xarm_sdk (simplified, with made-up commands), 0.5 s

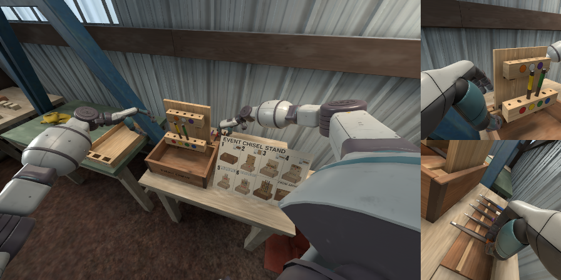R 712 -527 47, 9 7 -99, 77 63 12, 8, tips 21 43 153, 30 70 155, 6 72 154. L 810 -77 259, -30 -56 -77, -53 77 -36, 69, tips 21 -13 153, 30 -102 154, 6 -103 154. Base. Head -32 44. Camera 121 -44 735, 61 -38 -69, -53 -85 0
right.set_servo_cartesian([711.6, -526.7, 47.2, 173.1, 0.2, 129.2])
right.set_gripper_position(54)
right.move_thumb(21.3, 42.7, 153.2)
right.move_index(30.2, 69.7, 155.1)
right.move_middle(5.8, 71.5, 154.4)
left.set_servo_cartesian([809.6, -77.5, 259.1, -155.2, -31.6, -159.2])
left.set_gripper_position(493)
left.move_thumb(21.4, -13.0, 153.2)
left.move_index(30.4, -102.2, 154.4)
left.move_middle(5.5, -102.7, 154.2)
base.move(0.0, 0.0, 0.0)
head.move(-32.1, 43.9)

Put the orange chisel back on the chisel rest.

right.set_servo_cartesian([714.6, -526.6, 40.2, 172.9, -0.4, 127.7])
right.set_gripper_position(0)
right.move_thumb(23.3, 53.5, 150.3)
right.move_index(29.7, 61.3, 152.0)
right.move_middle(5.9, 68.8, 153.4)
left.set_servo_cartesian([809.5, -77.4, 258.8, -155.2, -31.6, -159.2])
left.set_gripper_position(494)
left.move_thumb(21.2, -12.7, 153.2)
left.move_index(30.3, -102.3, 154.4)
left.move_middle(5.6, -103.3, 154.3)
